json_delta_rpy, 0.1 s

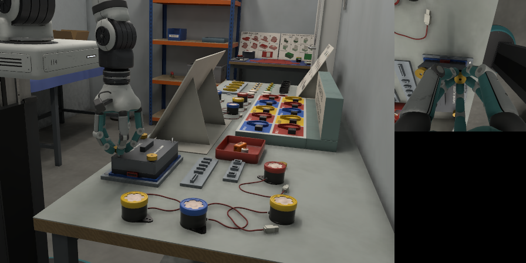R 369 -116 878, 0 -1 -100, -65 76 -1, 20, tips 0 -18 146, 17 -5 145, 11 15 146, -11 14 146, -17 -6 145. Base. Camera 758 -904 1168, -24 93 -28, 97 26 4

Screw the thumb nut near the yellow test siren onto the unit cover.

{"arm": {"position": {"x": 0.2, "y": -0.4, "z": -3.7}, "grip": 0.03}}
